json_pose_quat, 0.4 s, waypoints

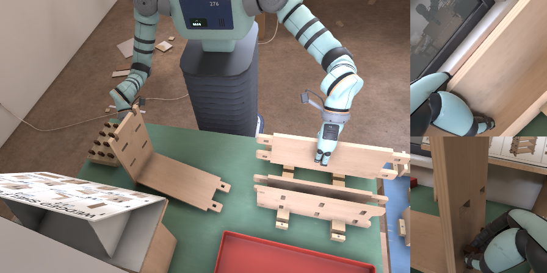R 545 -177 896, 20 55 -81, 97 -21 10, 4, tips 12 30 104, 16 46 104, 4 47 105. L 570 413 1016, 0 0 -100, -100 4 0, 6, tips 13 -29 105, 19 -47 105, 4 -48 105. Base. Camera 991 298 1692, -53 -26 -81, -23 96 -15
{"right": {"position": [0.545, -0.177, 0.896], "rotation": [0.156, -0.730, -0.609, -0.268], "gripper": 0.004, "thumb": [0.012, 0.030, 0.104], "index": [0.016, 0.046, 0.104], "middle": [0.004, 0.047, 0.105]}, "left": {"position": [0.570, 0.413, 1.016], "rotation": [0.000, -0.694, 0.720, -0.001], "gripper": 0.006, "thumb": [0.013, -0.029, 0.105], "index": [0.019, -0.047, 0.105], "middle": [0.004, -0.048, 0.105]}, "base": [0.000, 0.000, 0.000]}

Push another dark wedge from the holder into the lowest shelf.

{"right": {"position": [0.553, -0.179, 0.892], "rotation": [0.174, -0.740, -0.598, -0.254], "gripper": 0.000, "thumb": [0.015, 0.052, 0.095], "index": [0.016, 0.034, 0.099], "middle": [0.004, 0.039, 0.101]}, "left": {"position": [0.570, 0.413, 1.017], "rotation": [0.005, -0.690, 0.724, 0.001], "gripper": 0.000, "thumb": [0.017, -0.055, 0.093], "index": [0.017, -0.031, 0.099], "middle": [0.004, -0.040, 0.102]}}
